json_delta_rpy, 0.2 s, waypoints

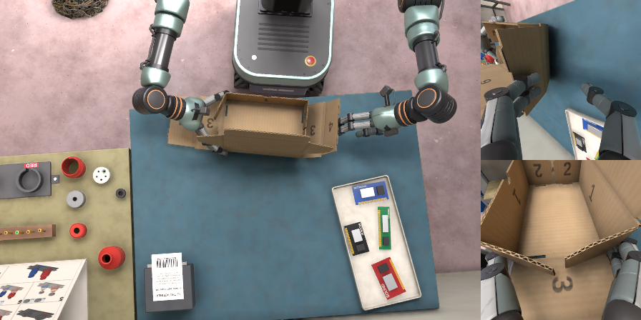R 585 -183 883, 6 80 -60, 100 -8 0, 126, tips 0 -85 139, 12 80 141, -12 79 143. L 595 145 946, 13 -62 -77, 1 78 -63, 62, tips 0 40 145, 12 -39 146, -12 -39 146. Base. Camera 877 -123 2161, -15 -1 -99, -7 100 0

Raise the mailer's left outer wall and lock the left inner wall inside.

{"right": {"position": {"x": 0.0, "y": -0.2, "z": -0.1}, "rotation": {"roll": 0.0, "pitch": 0.1, "yaw": 0.0}, "thumb": {"thumb_x": 0.0, "thumb_y": 14.1, "thumb_z": 6.2}, "index": {"index_x": 0.0, "index_y": -9.5, "index_z": 3.9}, "middle": {"middle_x": 0.0, "middle_y": -16.0, "middle_z": 5.0}}, "left": {"position": {"x": -0.6, "y": -36.7, "z": 5.0}, "rotation": {"roll": 1.6, "pitch": 0.3, "yaw": -0.4}, "thumb": {"thumb_x": 0.0, "thumb_y": -0.2, "thumb_z": 0.0}, "index": {"index_x": 0.0, "index_y": 0.3, "index_z": -0.1}, "middle": {"middle_x": 0.0, "middle_y": -0.1, "middle_z": -0.1}}, "base": {"forward": 0.2, "left": 0.5, "turn_left": 0.0}}
